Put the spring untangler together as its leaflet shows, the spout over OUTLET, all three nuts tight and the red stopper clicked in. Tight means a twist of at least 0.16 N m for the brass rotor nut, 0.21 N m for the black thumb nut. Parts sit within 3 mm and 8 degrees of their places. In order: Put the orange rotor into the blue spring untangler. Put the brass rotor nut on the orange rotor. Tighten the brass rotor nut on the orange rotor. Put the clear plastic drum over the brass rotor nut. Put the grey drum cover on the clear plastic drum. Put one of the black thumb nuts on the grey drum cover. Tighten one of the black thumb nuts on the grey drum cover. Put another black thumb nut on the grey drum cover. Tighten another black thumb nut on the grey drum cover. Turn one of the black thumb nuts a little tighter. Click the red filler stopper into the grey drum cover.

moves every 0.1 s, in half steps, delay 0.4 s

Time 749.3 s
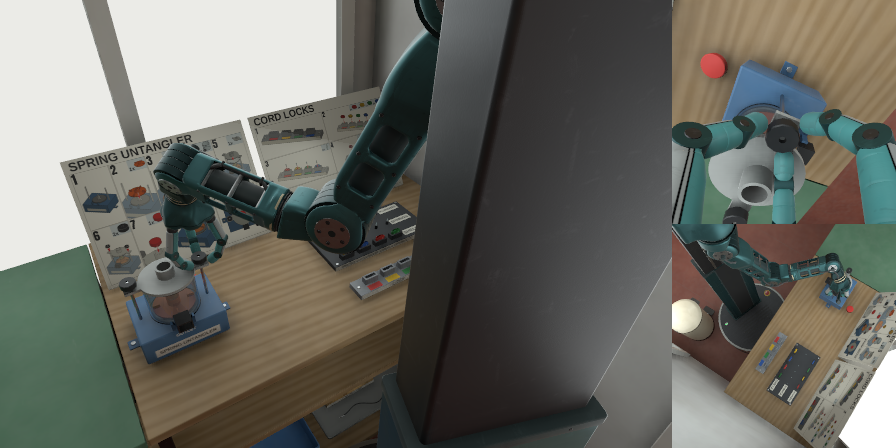C536 R432648423501600499563499422034t500475652i522512652m478513652e504599387

R500500500498500501500
hold
hold
R500500500t500502501i497498500m502499501
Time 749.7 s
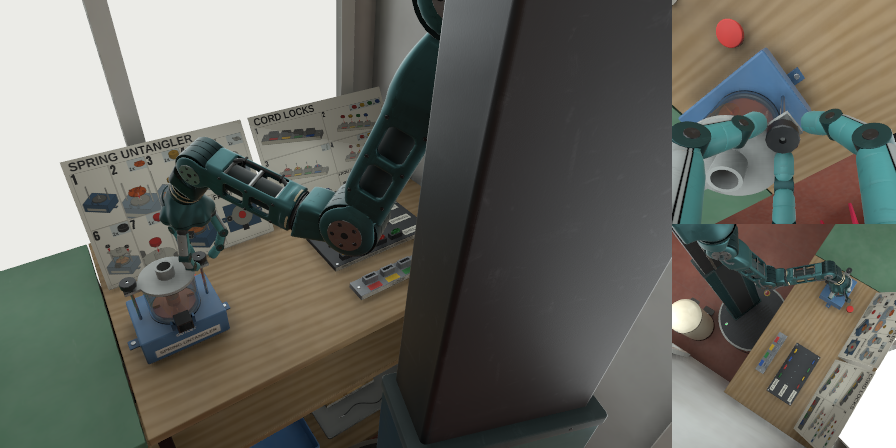C536 R432648423501600501583500444035t500474652i522513653m478513652e507600388

Rt500504501i495497500m503498501
R500500500499502498500t500504500m504498500
Rt500506500i495497500m505497500
R500502500500502500500t500501500i499499500m505497500
R500502500500504500500t500506497i492495496m507496496
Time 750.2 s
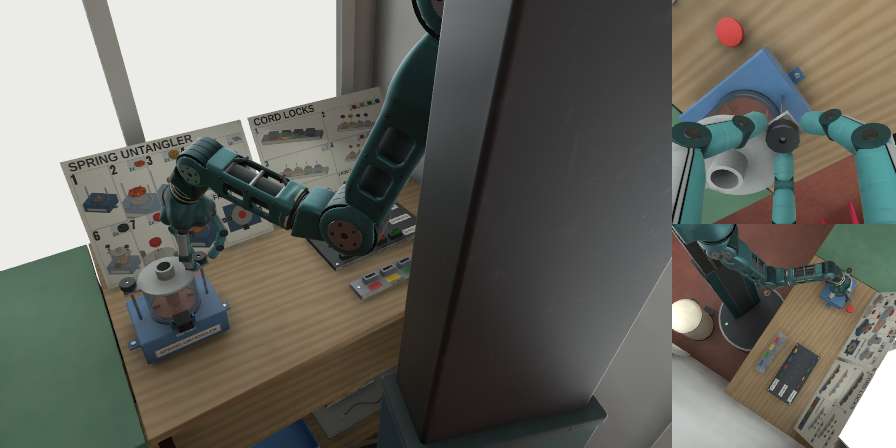C536 R432648423500600500583500444031t500476653i520512653m479512653e506600388

R502502499500512500500t500511495i485491492m514492492
R500502500500526500500t500516492i479488488m520489488
R500500500500558500500t500513494i483490491m516491491
R500500500500592500500t500513494i484491491
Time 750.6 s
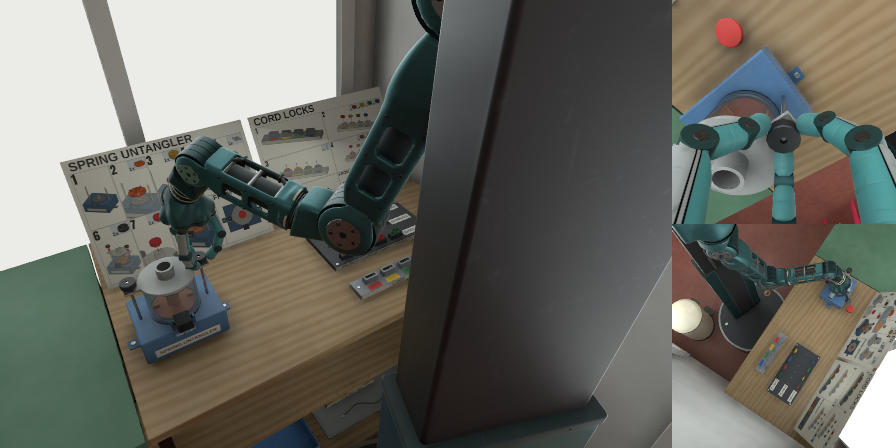C536 R432648423501600499582499442027t500478653i518510653m481511653e506600388

R500500500500610500500i483490491m517490491
R500500500500614500500t500515493i482489489m519489489
R500500500500614500500
R500500500499614498500
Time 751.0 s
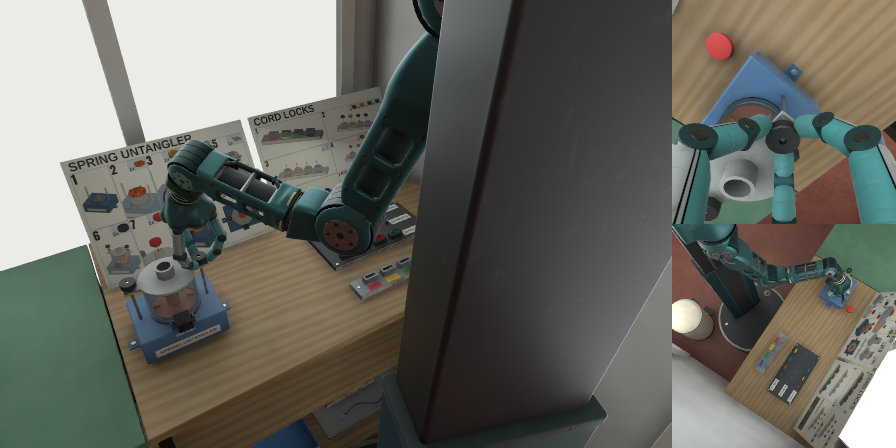C536 R432648423500600499553499415024t500479652i517510652m482510652e503599387

R498498501499612498500
R501498502501604497500
R501498502502568499500
hold
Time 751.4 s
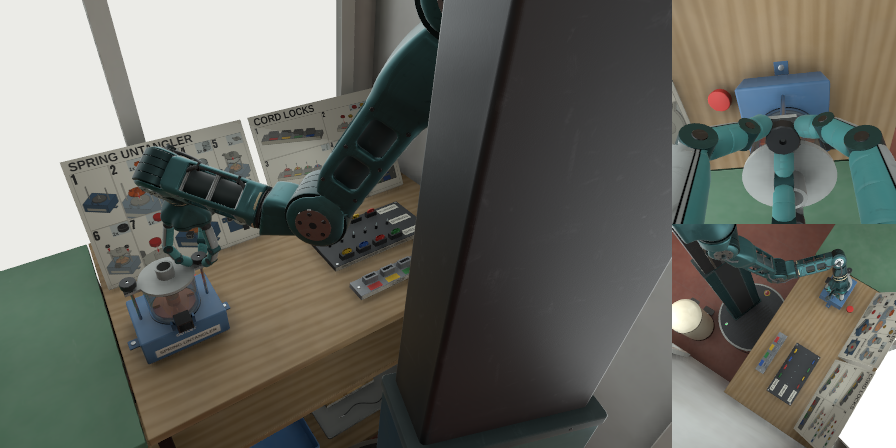C536 R432648423499600499474499404024t500479652i516510652m482510652e491593389

hold
hold
Rt500507497i490494495m510494495
R501498502498496501500t500499500i499500500m501500500
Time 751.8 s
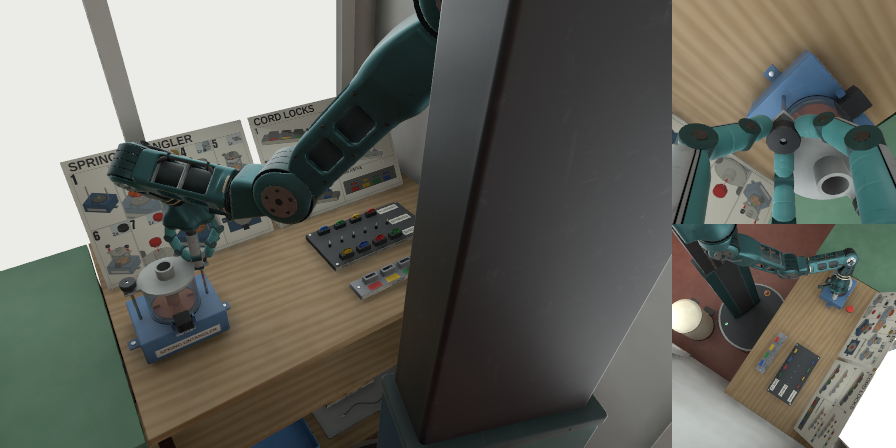C536 R432648423500600500430500428024t500480652i517510652m482510652e483587392

R501498502498486501500i501500500m499500500
R501500502500470500500t500499500i501501500m499501500
R500500500500438500500t500498500i501501500m499501500
R500500500500408500500i501501499m498501499
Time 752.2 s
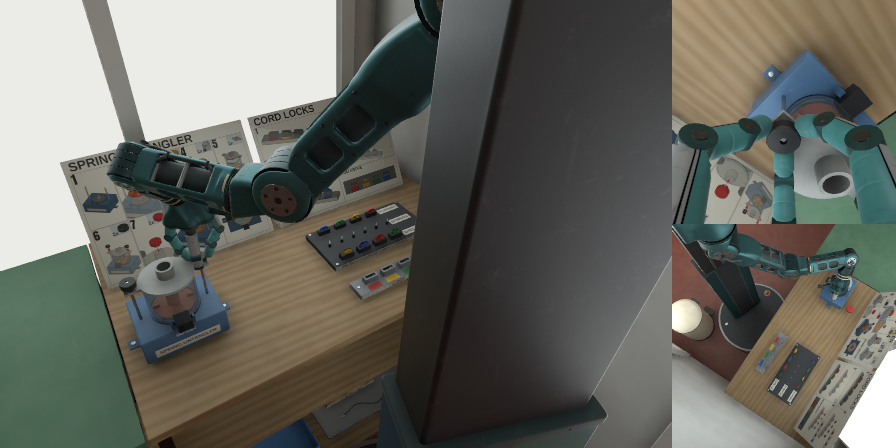C536 R432648423500600499431499428026t500479652i518510652m482511652e483587392

R502500499500392500500
R502500499501388502500
R502500499501386502500i501501500
R502500499501386502500t500499500m500500501
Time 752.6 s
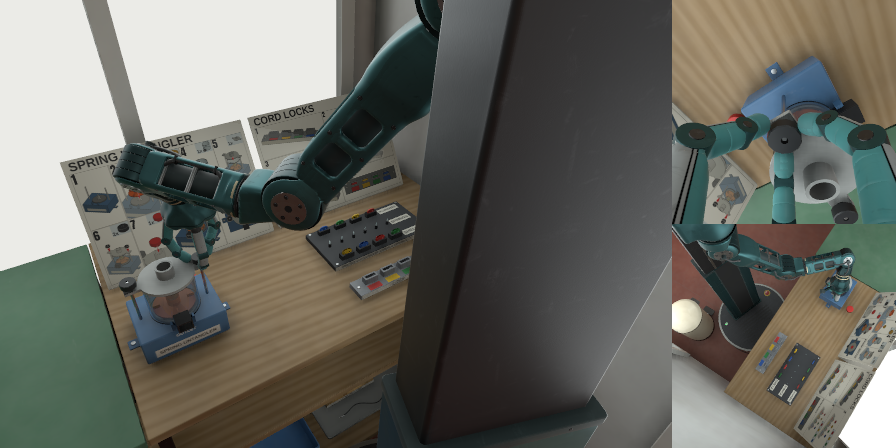C536 R432648423500600499466499406030t500477652i520511653m480512652e489592389

R501500502500388500500i501501500m500500501
R501500502500396500500
R499500503501434502500
R500500500501474502500
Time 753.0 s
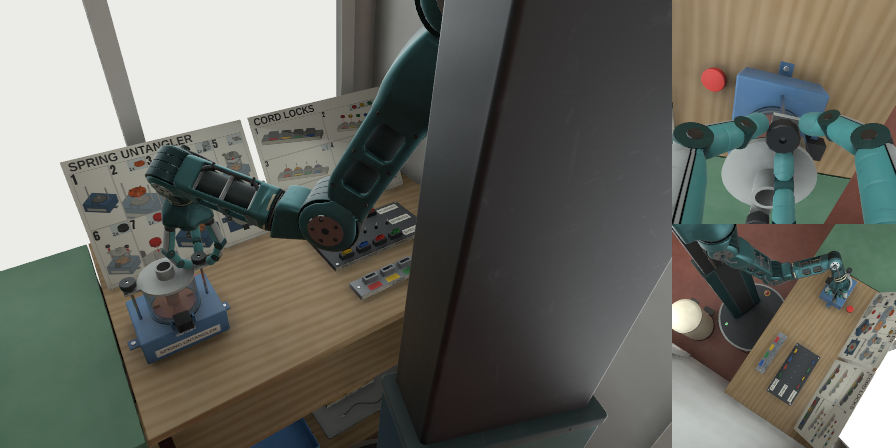C536 R432648423501600499546499411032t500476652i521512652m478512652e502598387

hold
hold
R501500502498502501500t500502500i498499500m503498500
R501500502t500505500i496498500m505497500
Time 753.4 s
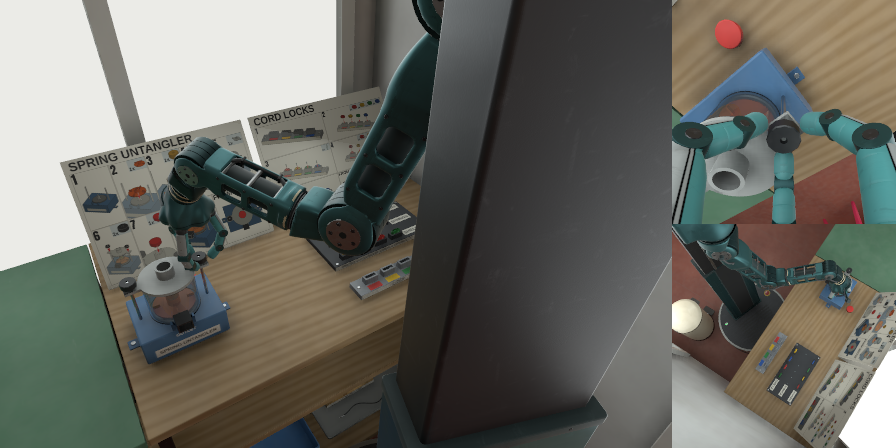C536 R432648423501600500583499444033t500475652i522512652m478512653e506600388

R500500500500502500500
R500500500500504500500t500499500i496498500m501500500
R500502500500512500500t500501500i499500500m502499499
R500502500500526500500t500507497i493496497m509495496
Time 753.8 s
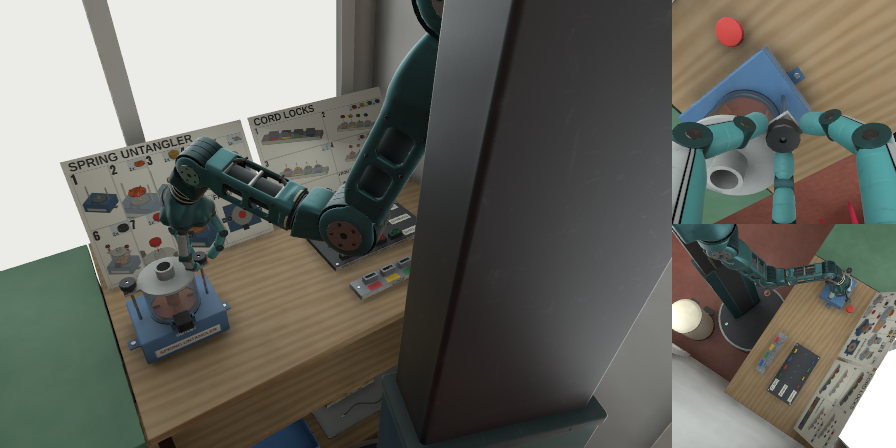C536 R432648423501600500583499444030t500477652i520512652m480511653e506600388

R500500500499560498500t500513495i486492493m516491492
R500500500499592498500
R500500500500608500500t500512495m516491492
R500500500502614499500t500513494i486492492m518490491
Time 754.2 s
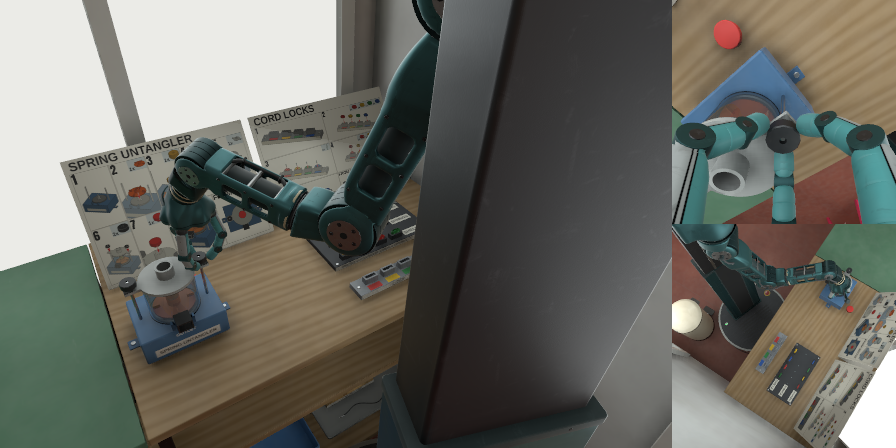C536 R432648423500600500577499436027t500478653i518511652m481511653e506600388

R500500500502614499500t500515493i484491491m519489489
R498500501500614500500t500516493i483491491m520488489
R499500503500612500500
R501498502500606500500
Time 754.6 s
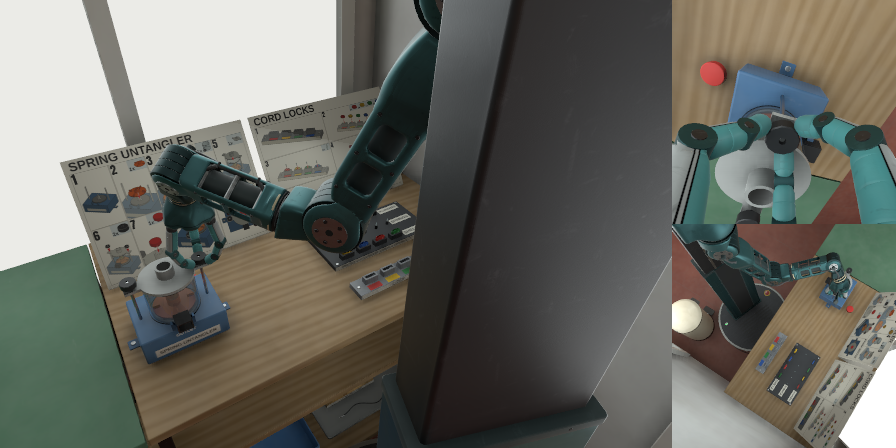C536 R432648423500600499515499401025t500479652i517510652m482510653e497597387

R501498502499568498500
R501498502499526498500
hold
hold
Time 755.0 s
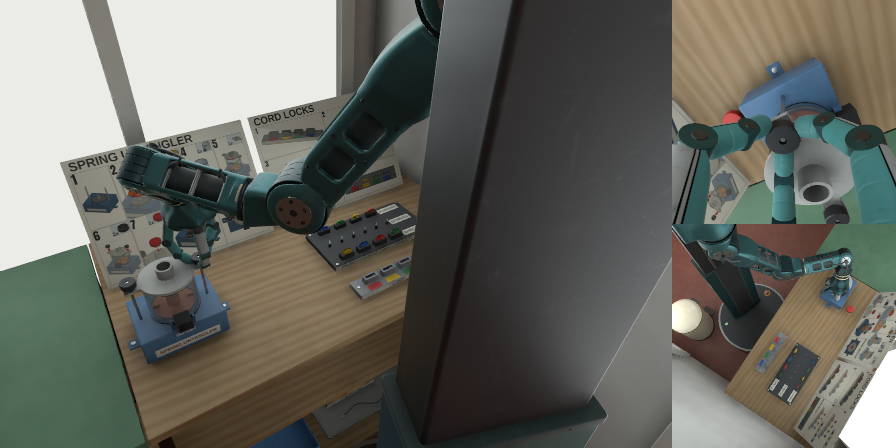C536 R432648423499600500439499421024t500479652i517510652m482510652e485589391

hold
hold
Rt500511495i487493493m515491492
R501500502498496501500t500504499i495497498m505497498
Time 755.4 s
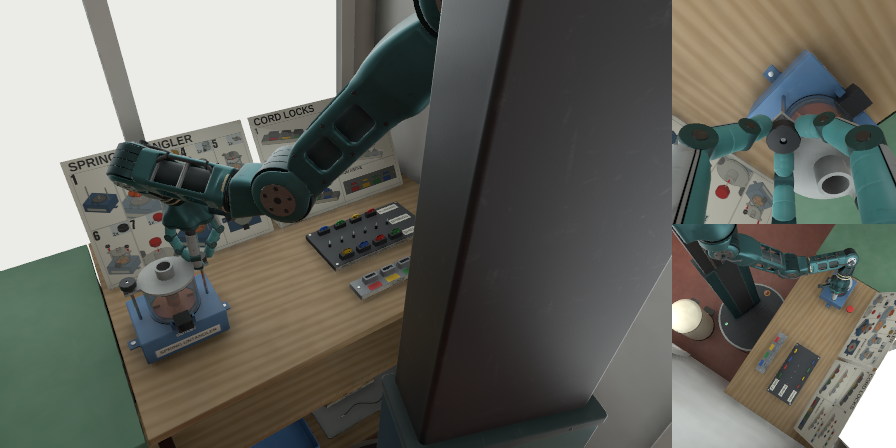C536 R432648423500600500430500429024t500480652i517510652m482510652e483587392

R501500502498486501500t500499500i501500500m499500500
R501500502500470500500t500499500m499501500
R500500500501436502500t500498500i501501500m499501500
R500500500498404501500t500498500i501501500m499501500
R502500499500390500500t500498500m498501500
R502500499500388500500
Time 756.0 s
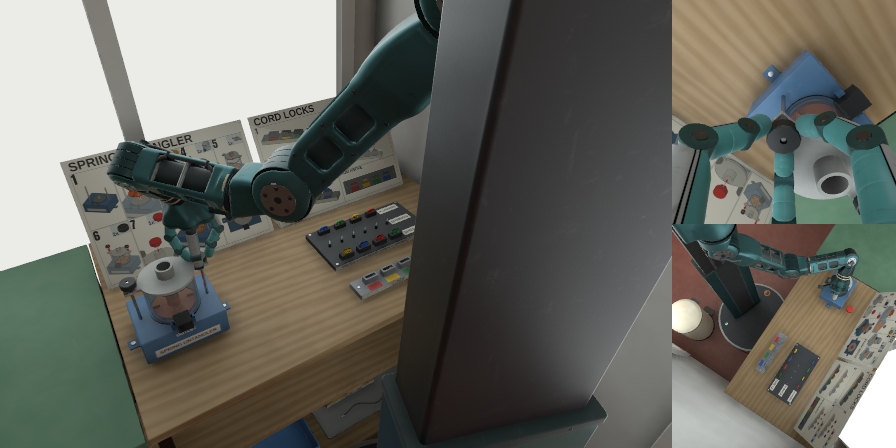C536 R432648423500600499434499424028t500478653i519511652m480511653e484588391

R502500499501388502500
R500500500499388503500
R500502500499388503500i501501500
R501500502501394502500
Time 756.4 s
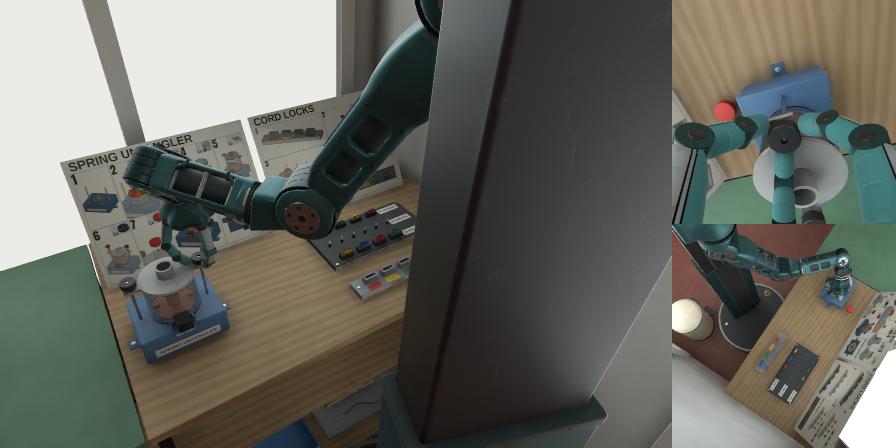C536 R432648423501600499496499400031t500476653i520512653m479512653e496596388

R501500502501432502500
R498500501501474502500
R500500500t500499500
R500500500
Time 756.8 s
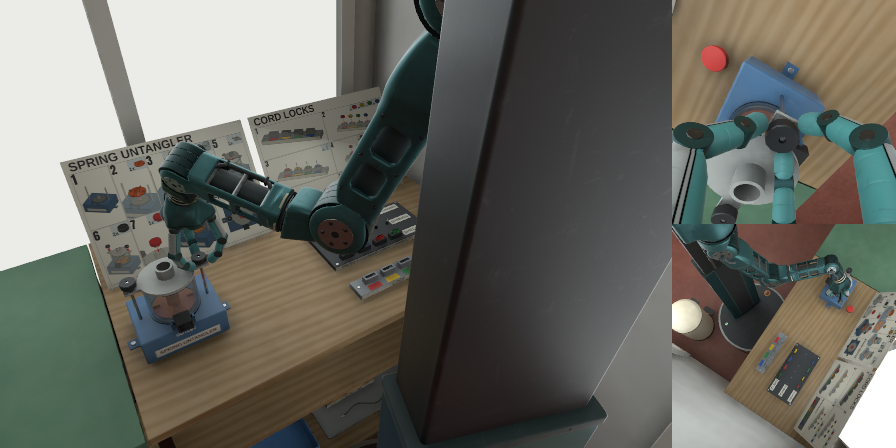C536 R432648423501600499570499428032t500476653i520512653m479512653e505600388

Rt500503500i497498500m503498500
Rt500505500i495497500m505497500
Rt500505500
R500500500500502500500t500501500i495497500
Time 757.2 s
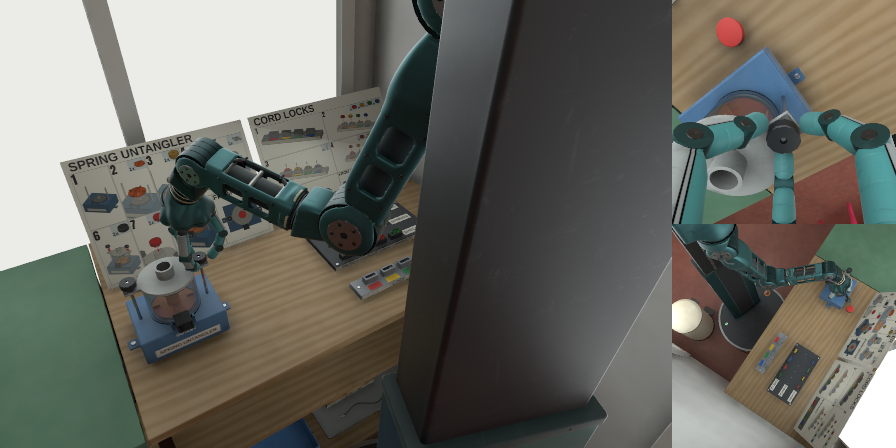C536 R432648423501600500583500444033t500475653i521512653m479512653e506600388

R500500500499506498500t500504498i495497497m506497497
R500502500499512498500t500510495i488493493m513492493
R500502500500524500500t500514493i483490490m518490490
R502500499500558500500t500511496i487492493m514492493
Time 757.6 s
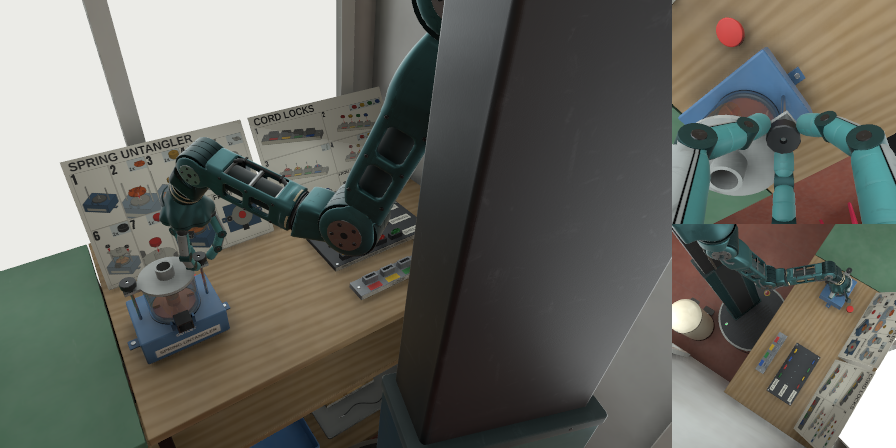C536 R432648423500600500583500444027t500478653i518511653m481511653e506600388

R500500500500594500500t500512495i487492493m515491492
R500500500500610500500i486492493m515491492
R500500500500614500500t500514494i484491491m517490490
R500500500500614500500t500515493i482490490m519489489
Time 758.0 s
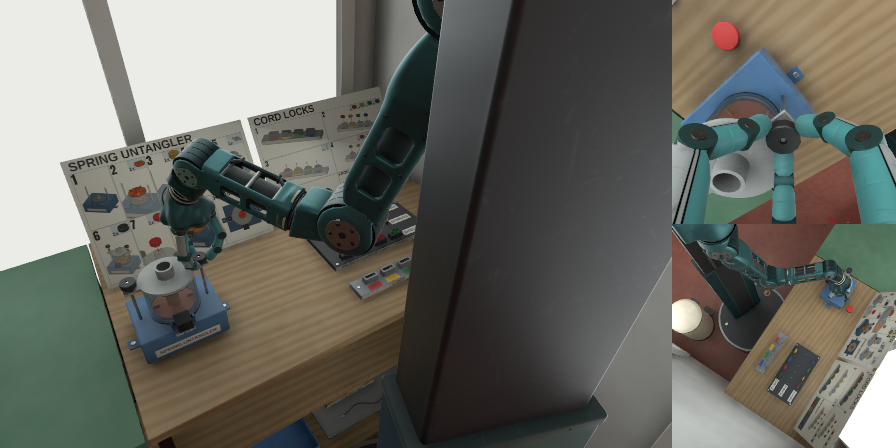C536 R432648423501600499574499433024t500479652i517510652m482510652e505599388

R500500500500614500500
R500500500500612500500
R501498502499606498500
R501498502501568497500
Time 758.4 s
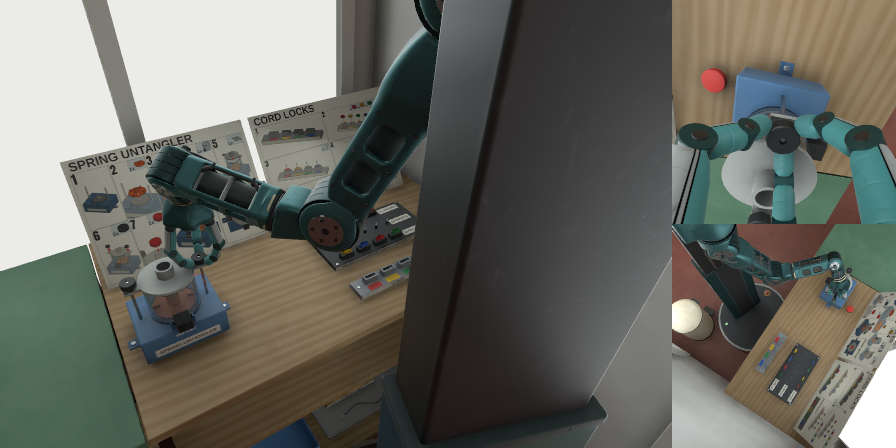C536 R432649423500600498504498400024t500479652i517510652m482510652e494595388

hold
hold
hold
Rt500507497i491494495m510494495
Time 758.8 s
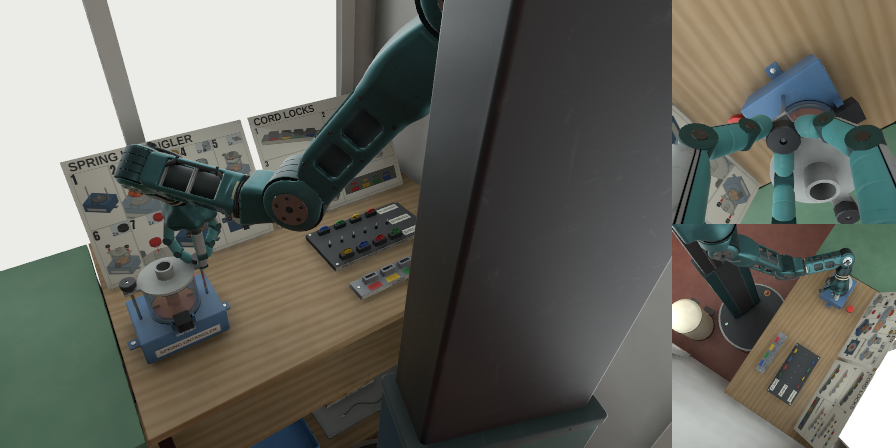C536 R432649423499600499434499425024t500480652i517510652m482510652e483587392

R501498502498496501500t500499500i499500500m501500500
R501498502500486500500i501500500m499500500
R501500502500470500500t500498500i501501500m499501500
R500500500500438500500t500498500i501501500m499501500
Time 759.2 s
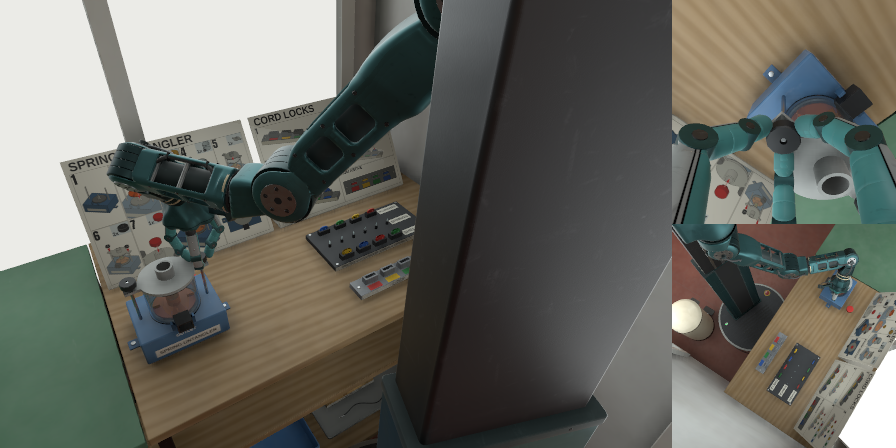C536 R432649423500600500431500428024t500480652i517510652m482510652e483587392

R502500499500408500500t500497500m498501500
R502500499500392500500t500499500i501500499
R502500499500388500500
R502500499501388502500
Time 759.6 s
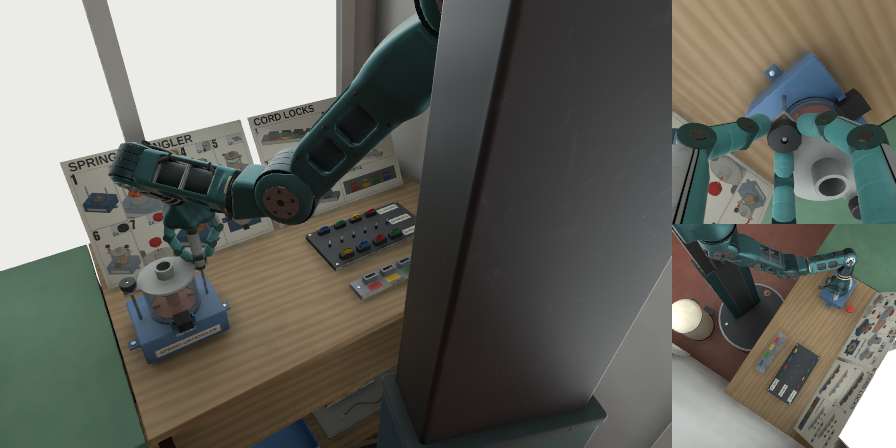C536 R432648423500600499443499418028t500478652i520511653m481511653e486590390

R500500500499388503500i501501500
R501500502498388501500t500499500
R501500502501394502500
R500500500501432502500
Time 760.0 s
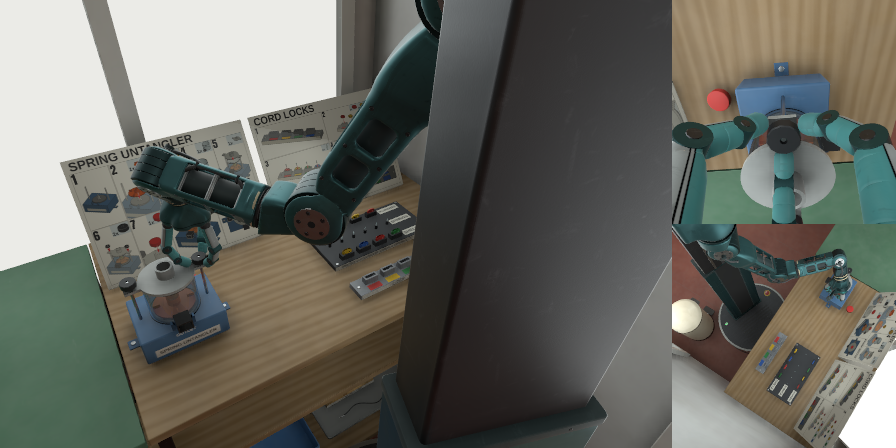C536 R432648423501600499517499401031t500476652i520512652m479512653e499597387

R500500500501474502500m499500500
Ri501501501
hold
Rt500502500i498499500m503498499
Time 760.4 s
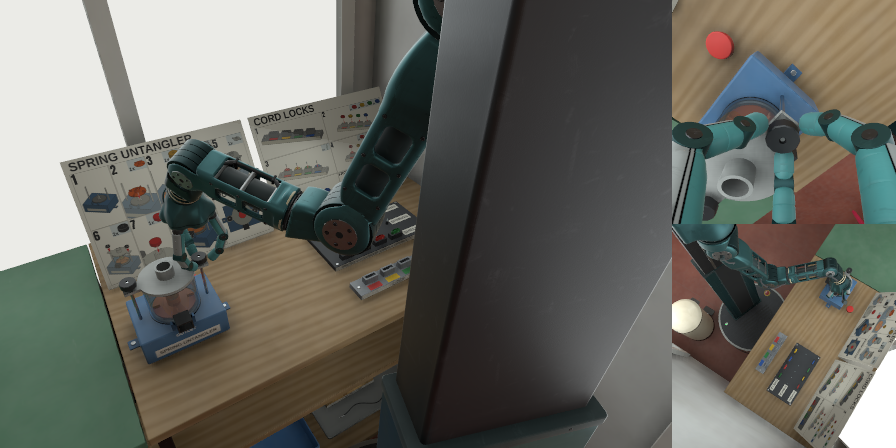C536 R432648423501600500580499440032t500475652i521512652m479512653e506600388

Rt500504501i495497500m505497500
hold
R500500500500502500500t500505500i496497500m504498500
R500500500500504500500t500502499i499499499m502499499
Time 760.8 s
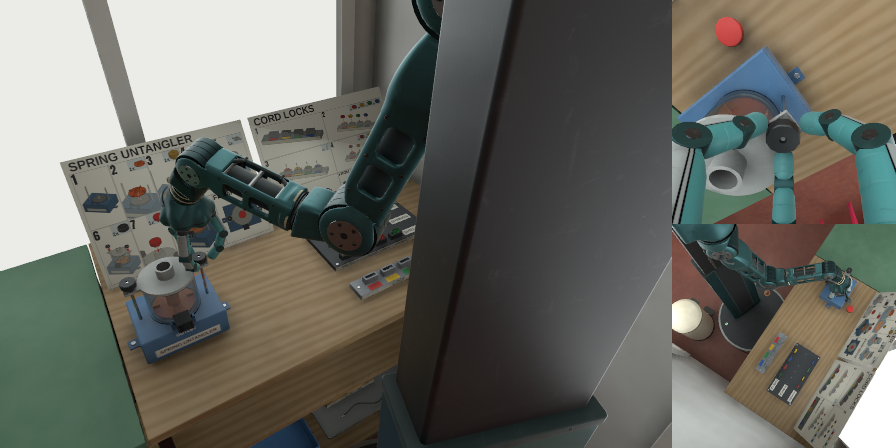C536 R432648423501600500583499444034t500475652i522513653m478512653e506600388

R500502500500512500500t500507497i492495496m509495496
R500502500500526500500t500513494i485491491m516491491
R500500500499560498500t500516492i480489488m520488488
R500500500499592498500i481489490
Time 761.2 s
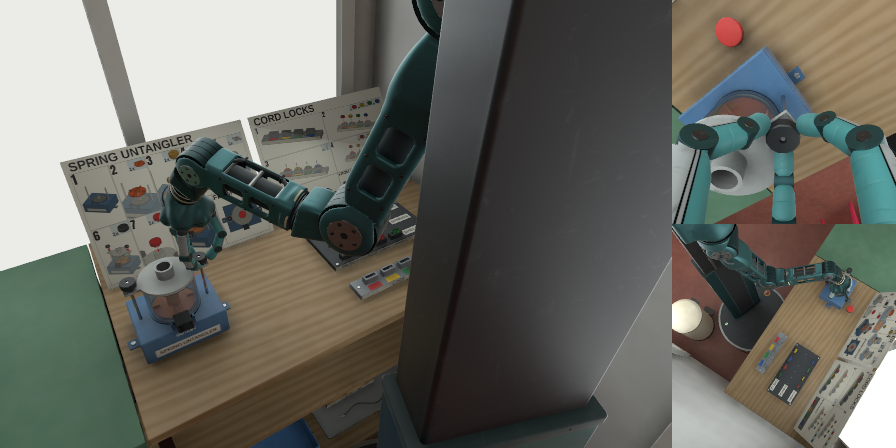C536 R432648423500600500582500443026t500478653i518511653m481511653e506600388

R500500500500608500500t500514494i484491492m517490491
R500500500500614500500t500515493i482490490m519489489
R500500500500614500500
R500500500500614500500
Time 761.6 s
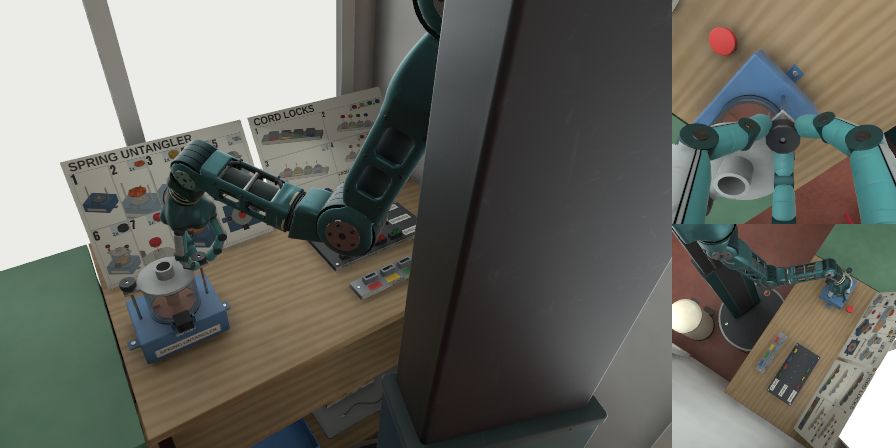C536 R432649423501600499561499421023t500479652i517510652m483510652e503599387

R500500500500612500500
R501498502499606498500
R501498502501568497500
hold
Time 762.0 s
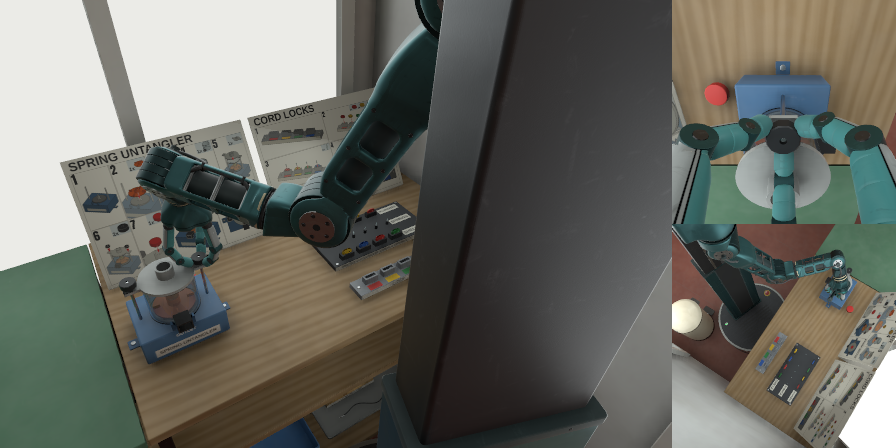C536 R432649423499600499484499401023t500480652i517510652m483510652e491593389

hold
Rt500513495i484491492m516491492
Rt500508497i490495495m510494495
Rt500503499i497498499m504498499
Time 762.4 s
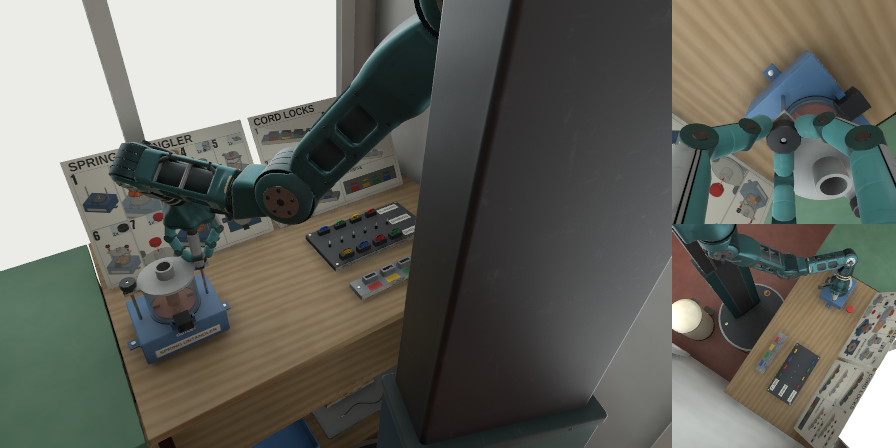C536 R432649423500600500430500428023t500480652i517510652m483510652e483587392

R501500502498496501500t500499500i501500500m500500499
R503500501498486501500t500499500m499500500
R503500501500472500500t500498499i501501499m499501499
R500500500500438500500t500498500m499501500
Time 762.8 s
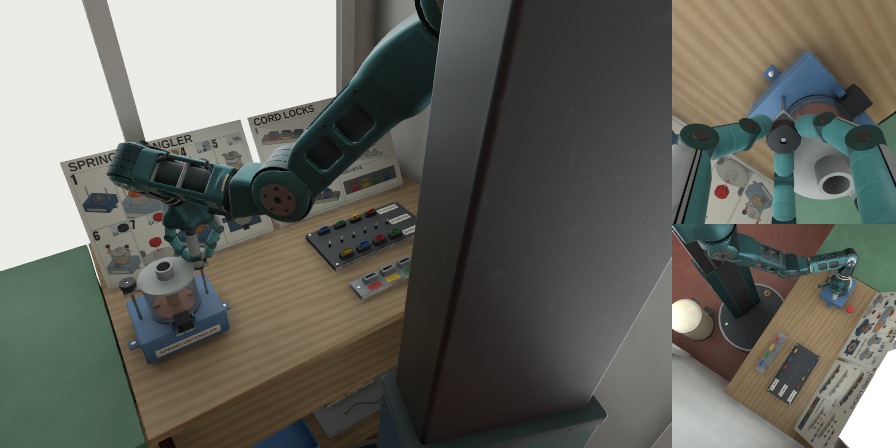C536 R432648423500600500431500428025t500479652i518510652m482510652e483587392

R500500500500406500500t500498500i501501500
R502500499501390502500m499501500
R502500499501388502500i501500500
R502500499500388500500
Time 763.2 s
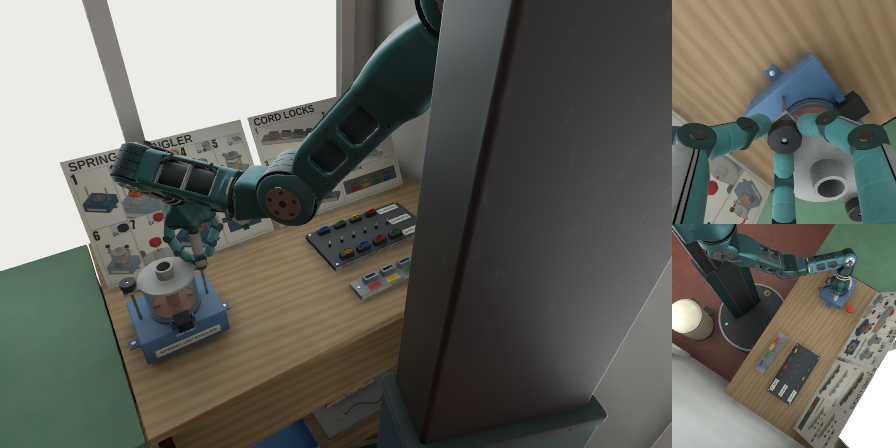C536 R432649423500600499449499414029t500477652i520511652m480512652e486590390

R500500500500388500500
R500500500501388502500t500499500i501501500
R501500502501396502500
R501500502501434502500
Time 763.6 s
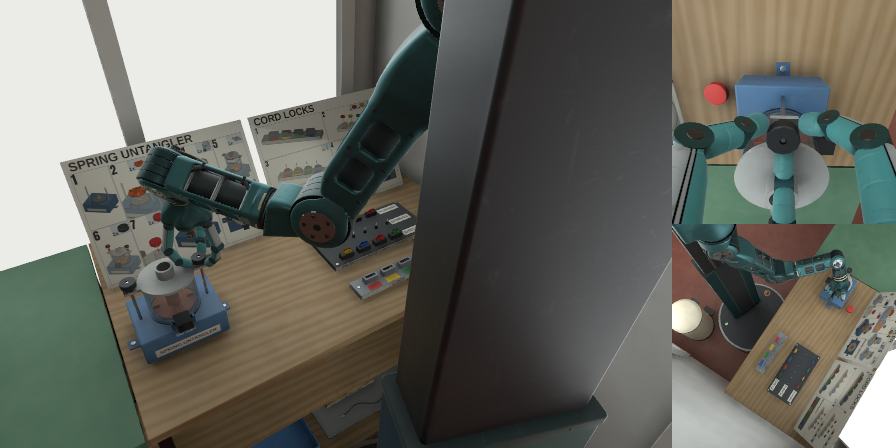C536 R432648423501600499527498404031t500476652i520512652m479512652e499597387

R499500503499474503500
R500500500
hold
Rt500503500i498499500m502499500
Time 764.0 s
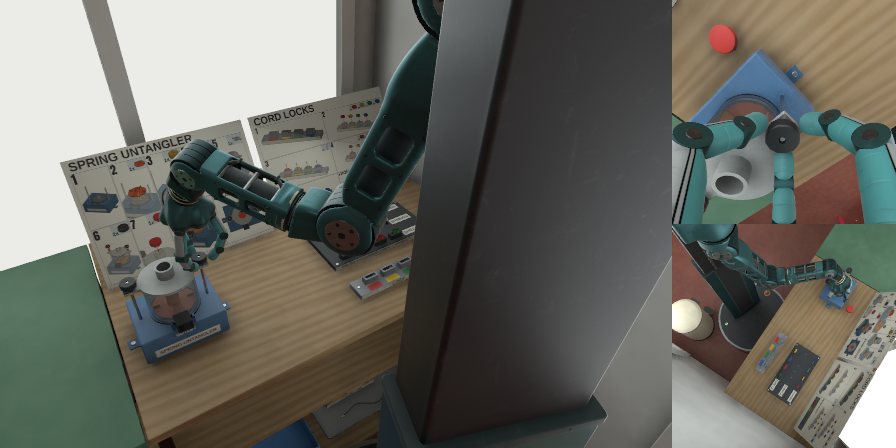C536 R432648423501600500582499442033t500475652i521512652m479512652e506600388

R500500500500502500500t500505500i496498500m504498500
hold
R502500499500502500500t500501500i496498500m504498500
R502502499499504498500t500503499i497498499m504498499
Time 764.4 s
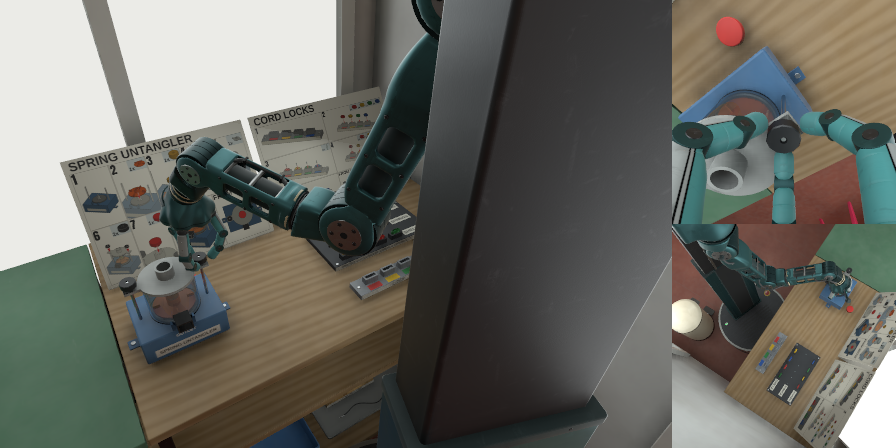C536 R432648423500600500583499444032t500476652i521512652m479512652e506600388

R500502500499512498500t500509496i490494495m511494495
R500502500500526500500t500515493i484491491m517490490
R502502499500560500500t500516493i482490490m519489489
R502500499500592500500
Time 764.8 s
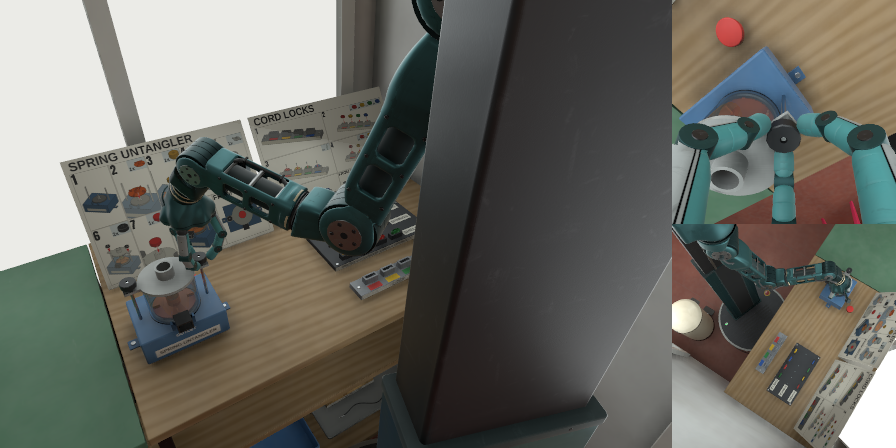C536 R432648423501600499582499443027t500478653i518511653m481511653e506600388

R502500499500608500500t500515493m517490490
R500500500501614497500
R500500500501614497500
R500500500500614500500
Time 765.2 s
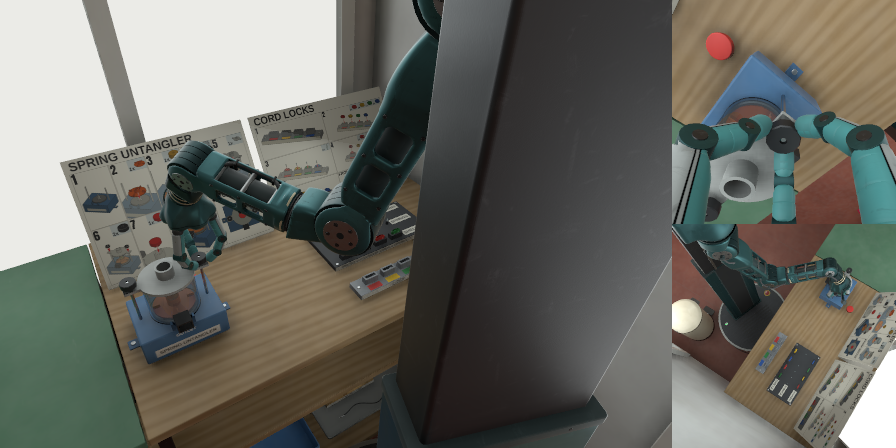C536 R432649423500600499553499415024t500480652i517510651m483510652e503599387

R500498500500614500500
R501498502500606500500
R501498502499566498500
R501498502499526498500
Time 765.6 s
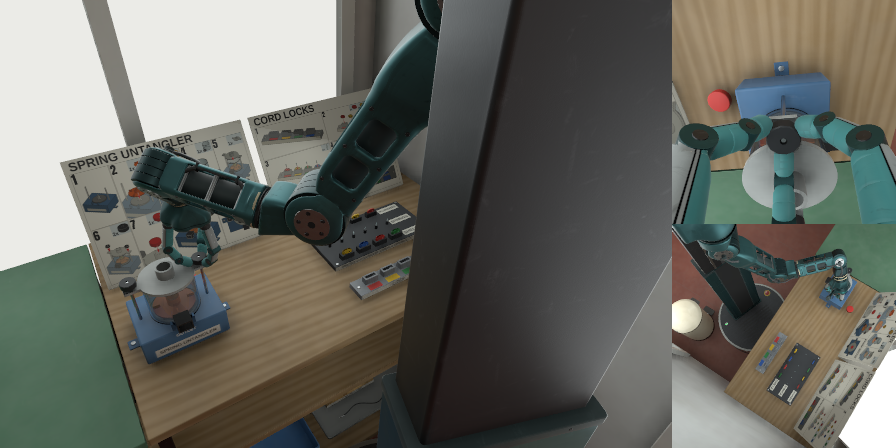C536 R432649423500600499474499403024t500480652i517510651m483510652e491593389

hold
hold
R503498501500498500500t500511495i487492493m513492493
R501498502500496500500t500504499i496497498m505497498
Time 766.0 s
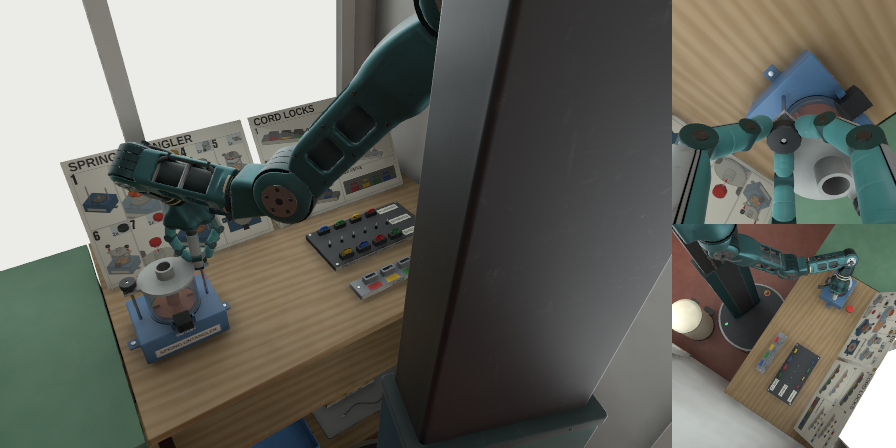C536 R432649423500600499430499428024t500480652i517510652m483510652e483587392

R501500502500486500500t500499500i501500500m499500500
R502500499501470502500t500499500
R502500499501438502500t500498500i501501500m499501500
R500500500500406500500t500498500i501501500m498501500
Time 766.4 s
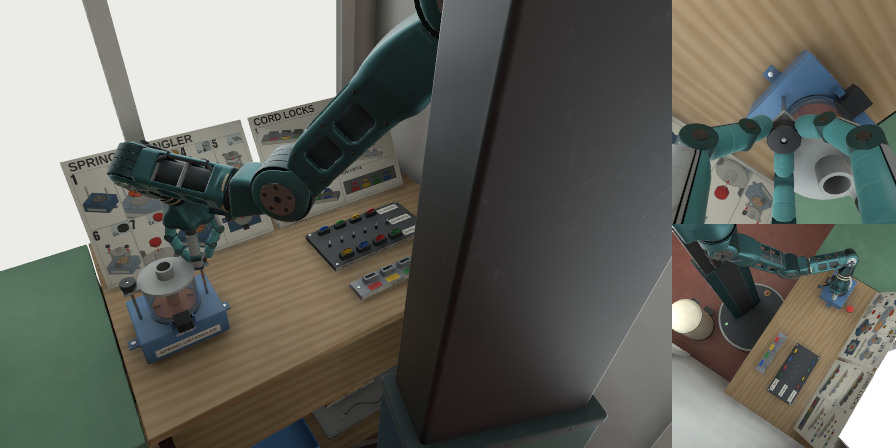C536 R432649423500600499431499428024t500480652i518510652m482510652e483587392

R500500500500390500500t500498499
R502500499500388500500
R502500499500388500500t500499500i501501500
R500500500501388502500
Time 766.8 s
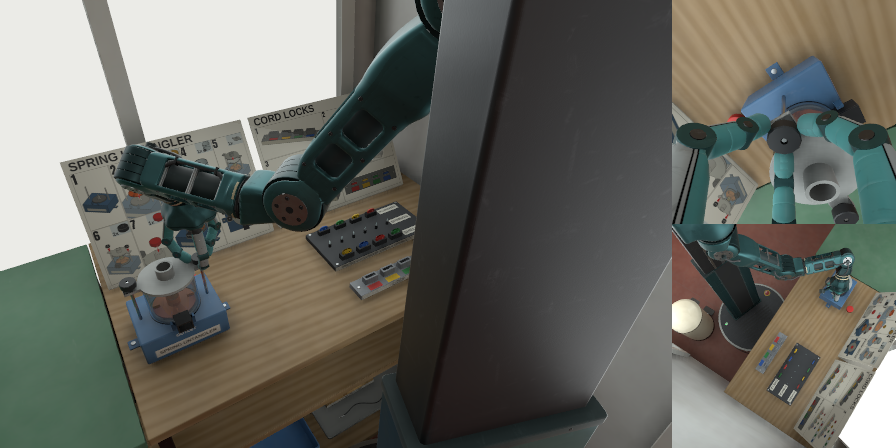C536 R432649423500600499466499406029t500477652i520511652m480512652e489592389

R501500502501386502500
R501500502501394502500t500499500i501501500m499501500
R501500502501434502500
hold
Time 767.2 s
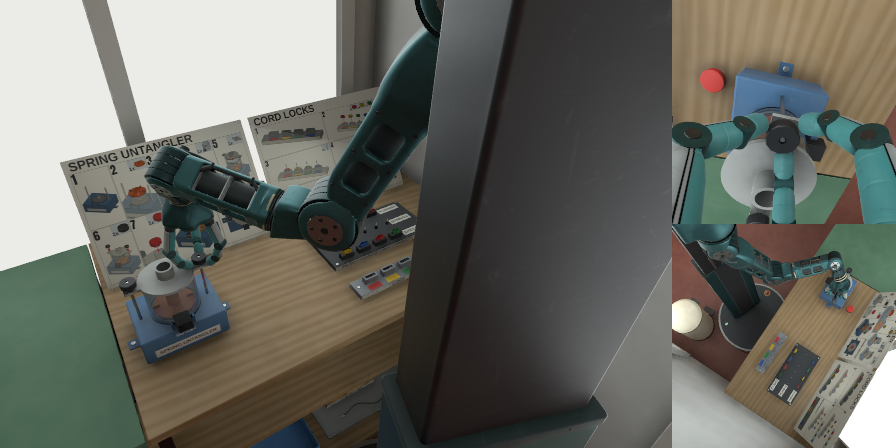C536 R432649423501600499545499411032t500476652i521512652m479512652e501598387

R500500500498496501500
hold
hold
Rt500502500i498499500m502499500
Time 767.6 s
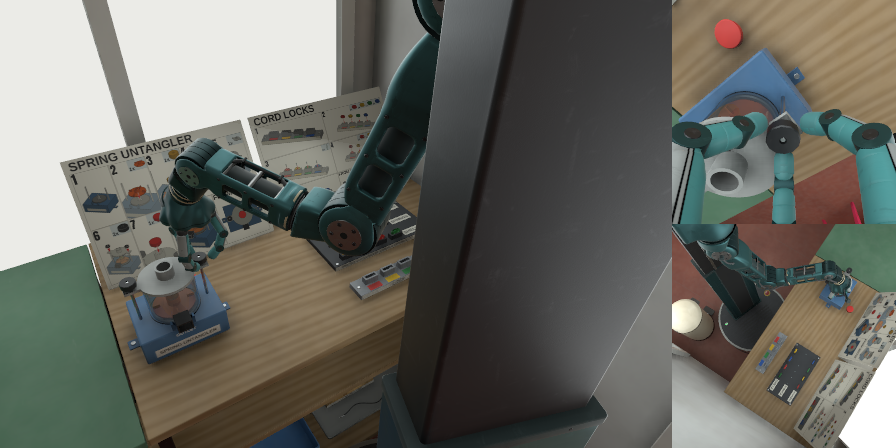C536 R432649423501600500583500444034t500475652i522512652m478513652e506600388

R500500500500502500500t500504500i496498500m504498500
hold
R500500500500504500500t500504500i496498500m504498500
R502500499500512500500t500499500i499499500m501500500
R502502499500526500500t500504498i493496497m507496497
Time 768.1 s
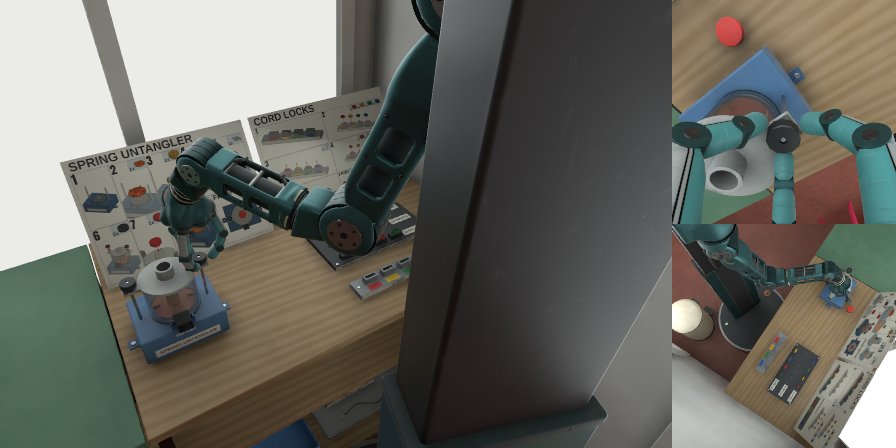C536 R432648423500600500583499444031t500476652i520512652m479512652e506600388

R502502499499560498500t500510496i487492493m514492493
R500500500499592498500t500515493i482490489m519489489
R500500500500610500500i484491491
R500500500502612499500
